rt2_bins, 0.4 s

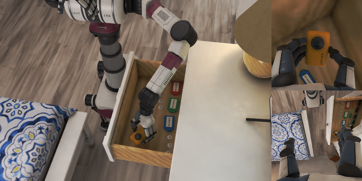R 386 56 588, 0 0 -100, 0 100 0, 126, tips 0 -75 145, 23 74 147, 0 74 147, -23 74 147. L 643 336 81, 35 -14 -93, -51 -86 -6, 58, tips 0 39 145, 23 -36 147, 0 -36 147, -23 -36 146. Camera 1227 548 1355, -54 -19 -82, -21 97 -8

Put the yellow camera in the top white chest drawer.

0 128 128 128 128 128 128 0 128 128 128 128 128 128 128 128 128 128 128 128 128 127 96 128 128 128 168 128 128 128 128 128 128 128 128 128 128 128 128
